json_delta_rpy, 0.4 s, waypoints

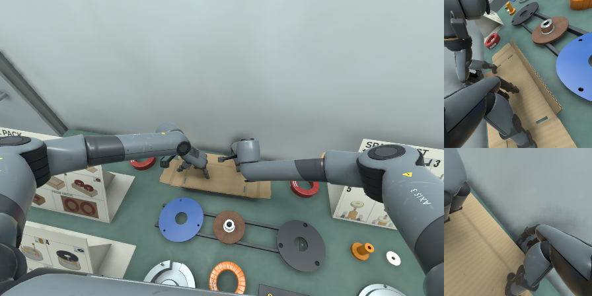R 601 -6 17, -5 -2 -100, 98 18 -5, 39, tips 17 9 116, 27 84 117, 6 44 75, -13 40 67. L 526 162 29, 4 23 -97, -5 97 23, 70, tips 17 13 122, 29 -104 124, 6 -44 75, -13 -40 67. Base. Head 6 52. Camera 122 7 718, 61 6 -79, 10 -99 0

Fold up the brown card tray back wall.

{"right": {"position": {"x": -15.6, "y": 0.8, "z": 2.4}, "rotation": {"roll": 0.0, "pitch": 0.1, "yaw": 0.0}, "grip": 0.41, "thumb": {"thumb_x": 0.1, "thumb_y": -0.2, "thumb_z": 0.0}, "index": {"index_x": -0.2, "index_y": 0.2, "index_z": 0.0}, "middle": {"middle_x": 0.0, "middle_y": 0.0, "middle_z": 0.1}, "ring": {"ring_x": 0.0, "ring_y": 0.0, "ring_z": 0.1}}, "left": {"position": {"x": 1.2, "y": 5.8, "z": -14.7}, "rotation": {"roll": 3.0, "pitch": 0.6, "yaw": -0.7}, "grip": 0.69, "thumb": {"thumb_x": 0.5, "thumb_y": 0.4, "thumb_z": -0.6}, "index": {"index_x": -0.8, "index_y": 7.2, "index_z": 2.4}, "middle": {"middle_x": 0.0, "middle_y": 0.0, "middle_z": -0.1}, "ring": {"ring_x": 0.1, "ring_y": 0.0, "ring_z": -0.1}}, "base": {"forward": -0.1, "left": 0.0, "turn_left": 0.0}, "head": {"pan": -0.1, "tilt": -0.1}}
